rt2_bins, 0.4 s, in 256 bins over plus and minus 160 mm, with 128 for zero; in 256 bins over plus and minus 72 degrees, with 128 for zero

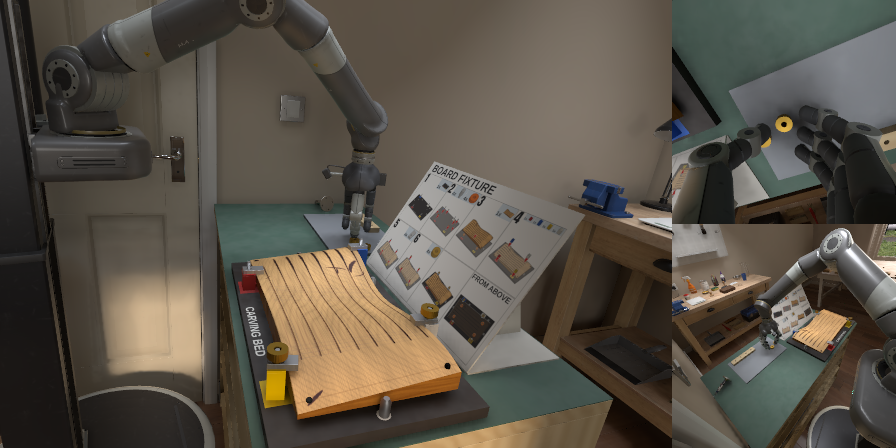R 656 -137 63, 0 0 -100, 59 81 0, 35, tips 0 -30 175, 30 28 178, 0 28 178, -30 27 178. Base. Camera 71 -995 407, 49 81 -32, 87 -49 9

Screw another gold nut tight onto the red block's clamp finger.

0 129 128 107 128 128 128 200 128 129 128 128 126 128 128 127 128 128 126 128 128 128 128
